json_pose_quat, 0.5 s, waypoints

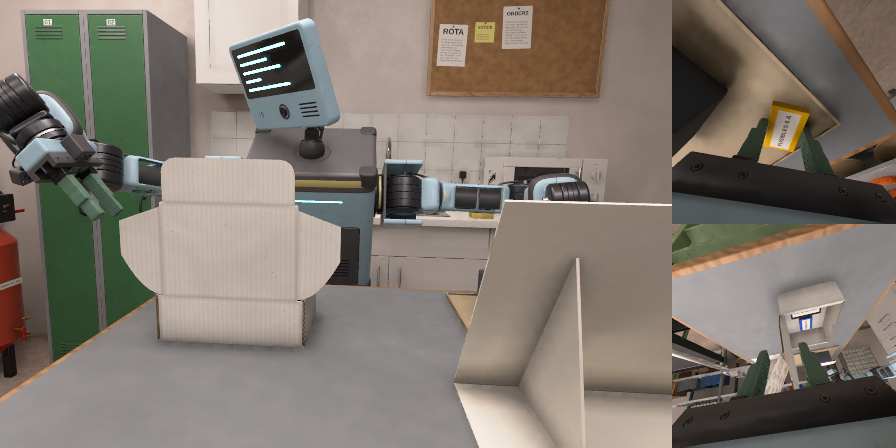R 627 -272 213, 2 65 -76, -100 2 -1, 41. L 404 575 22, 18 10 -98, -49 87 0, 44. Base. Camera 1279 123 300, -99 -5 -15, -5 100 2
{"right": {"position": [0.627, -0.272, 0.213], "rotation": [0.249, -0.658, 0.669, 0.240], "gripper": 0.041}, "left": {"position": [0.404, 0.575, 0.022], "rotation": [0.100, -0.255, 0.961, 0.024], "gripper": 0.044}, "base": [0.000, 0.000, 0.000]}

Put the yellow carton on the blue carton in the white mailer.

{"left": {"position": [0.406, 0.569, 0.090], "rotation": [0.101, -0.251, 0.962, 0.024], "gripper": 0.034}}
